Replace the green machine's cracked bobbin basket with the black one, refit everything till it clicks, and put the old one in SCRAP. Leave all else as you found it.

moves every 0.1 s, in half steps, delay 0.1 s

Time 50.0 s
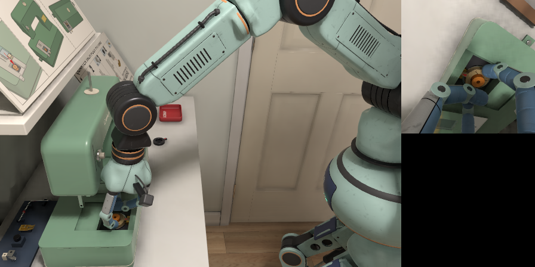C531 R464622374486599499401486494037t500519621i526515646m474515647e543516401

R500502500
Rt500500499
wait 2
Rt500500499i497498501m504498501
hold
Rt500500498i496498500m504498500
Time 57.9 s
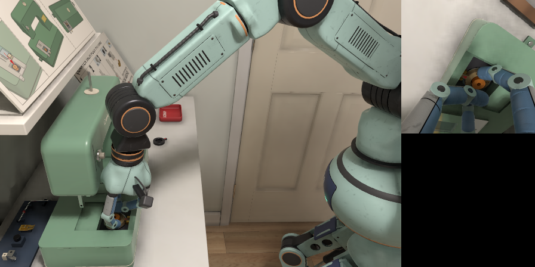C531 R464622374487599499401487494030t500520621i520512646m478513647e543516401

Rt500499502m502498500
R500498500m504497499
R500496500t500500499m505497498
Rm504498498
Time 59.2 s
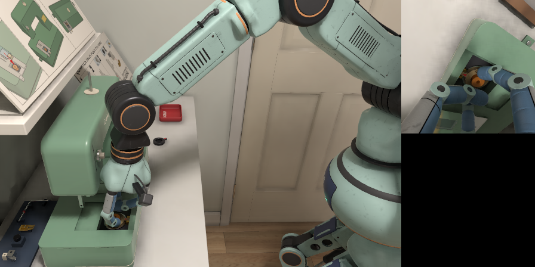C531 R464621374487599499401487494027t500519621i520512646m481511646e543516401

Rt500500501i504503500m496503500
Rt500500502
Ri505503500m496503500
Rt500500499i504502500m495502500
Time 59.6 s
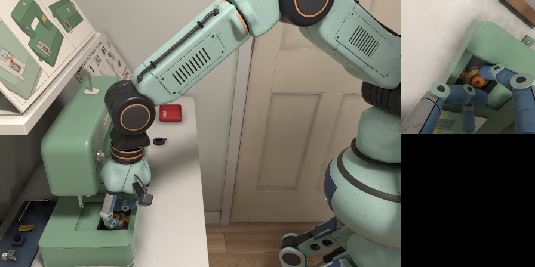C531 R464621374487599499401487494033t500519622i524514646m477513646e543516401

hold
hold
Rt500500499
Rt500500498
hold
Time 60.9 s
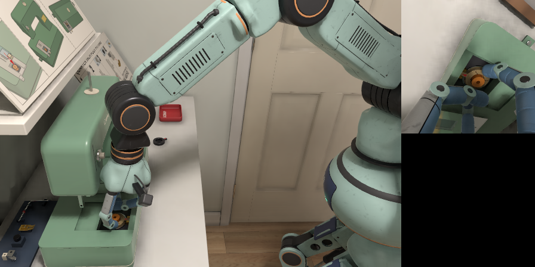C531 R464621374487599499401487494037t500519621i526515646m474515646e543516401

R498506498t500500502
Rt500501498
Rt500501497
hold
Rt500499498
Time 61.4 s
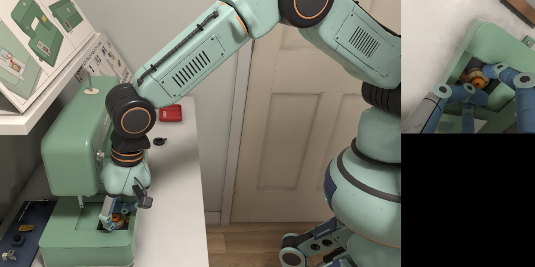C531 R464622374486599499401486494037t500519619i526515646m474515646e543516401

hold
Rt500500498i493496500m506497501
Rt500501497i494497501
Rt500501497i494496501m506497501
Ri493496500m508496500
Rm508496499
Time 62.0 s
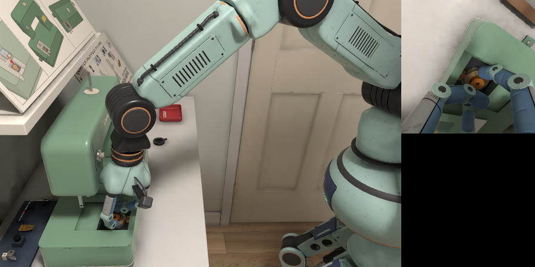C531 R464622374486599499401486494028t500520616i520511647m479512648e543516401

Rm508496499
Rm509495498
Rt500500501m509495497
R500502500
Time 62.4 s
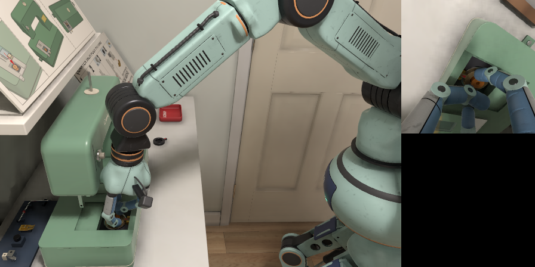C531 R464622374486599499401486494018t500520616i516509647m488507646e543516401

Rt500500502m503498498
Rt500500502i499499500m496503500
Rt500500503m493504502
Ri499498500
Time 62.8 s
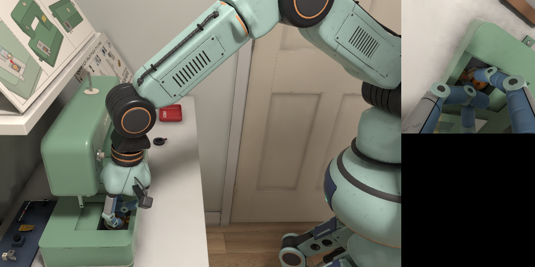C531 R464622374486599499401486494018t500520618i515509647m489507645e543516401

Rt500499503
Rt500499503i499499499
Rt500499503
R500500500i500501500
Rm499501501
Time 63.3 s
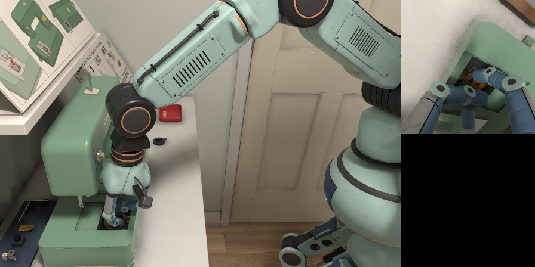C531 R464622374486599499401486494018t500519622i514507646m486508646e543516401

R500498500t500500499m498501501
R500496500
R500496500i501500500m499501500
R500496500t500500501m501500500
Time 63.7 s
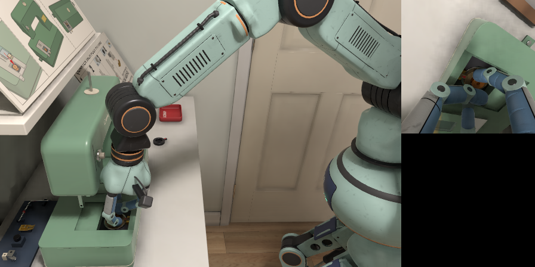C531 R464622374486599499401486494020t500519622i514508646m484509647e543516401

R500496500
hold
hold
Rt500500499
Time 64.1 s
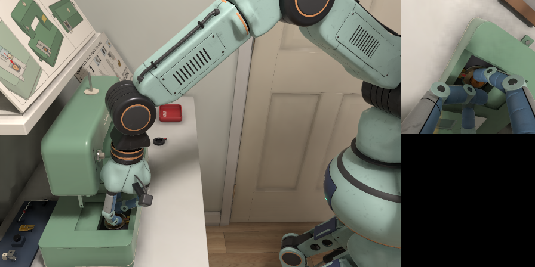C531 R464621374486599499401486494020t500519622i515508646m485509647e543516401

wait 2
Rt500500501i506504500m494503499
hold
Ri507504500m494503499
Ri508504500m492504500
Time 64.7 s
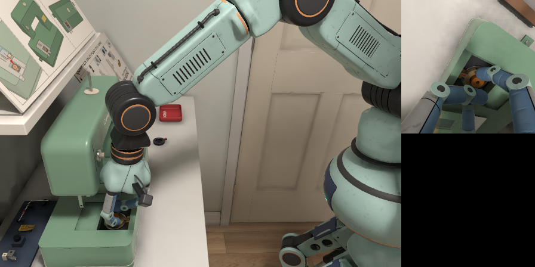C531 R464621374486599499401486494028t500519623i520512646m480511646e543516401

Rt500500499
hold
hold
hold
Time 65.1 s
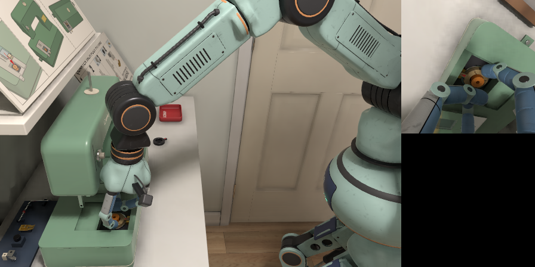C531 R464621374486599499401486494036t500519622i526515646m474515646e543516401

hold
Rt500500497
Rt500500498
Rt500500497
Rt500499499
Rt500500498
R500502502
R500506502t500501497
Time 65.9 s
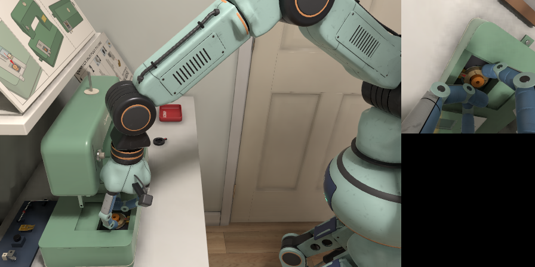C531 R464621374486599499401486494037t500519618i526515646m474515646e543516401

R500508502t500501498
R500508502t500501499
R500506500t500500501
R498504500t500500502
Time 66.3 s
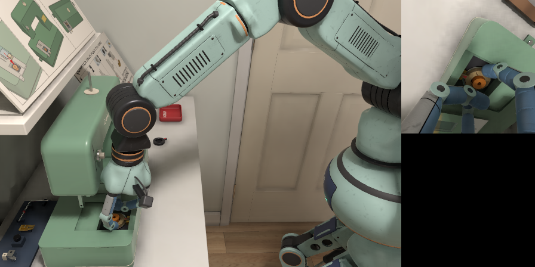C531 R464623374486599499401486494037t500520616i526515646m474515646e542516401

Rt500500502
R500502500t500500503i500501501
Rt500499503i500501500
Rt500499504
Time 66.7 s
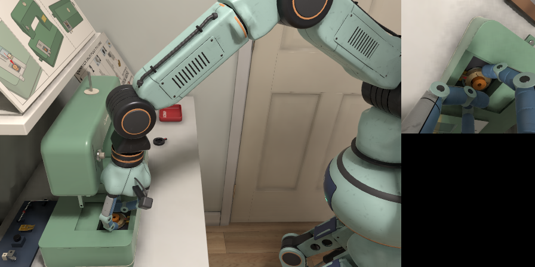C531 R464623374486599499401486494037t500520620i526515647m474515646e542516401

Ri501500500
Rt500500499i497498501m503498501
Ri497497501
Rm504498501
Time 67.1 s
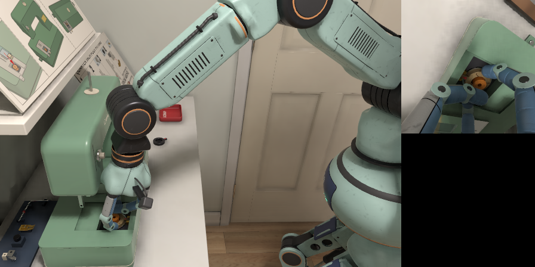C531 R464623374486599499401486494034t500519621i524514647m476514647e542516401

Rm505498500
Rt500499499
Rm507497498
Rt500500499m507497498
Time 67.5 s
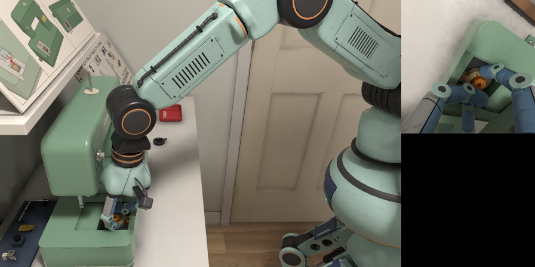C531 R464623374486599499401486494031t500519619i524513648m478512647e542516401

Rt500501498m508497497
Rt500501497
Rt500501498m508498497
hold
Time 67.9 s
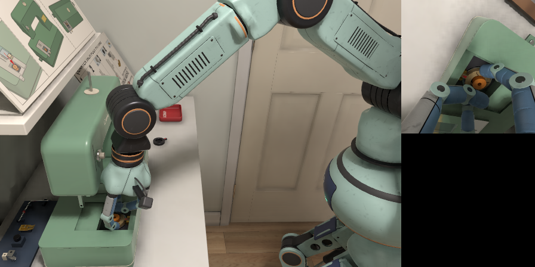C531 R464623374486599499401486495031t500520617i524512648m479511647e542516401

hold
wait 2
R500498498
hold
R502498498
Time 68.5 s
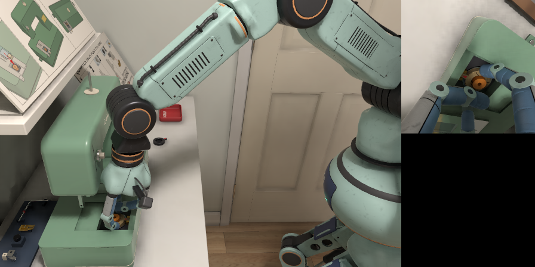C531 R464623374486599499401486495031t500520617i524512648m479511647e542516401

R502498498
R500496498
R500496498
R500496498t500500503m501501500
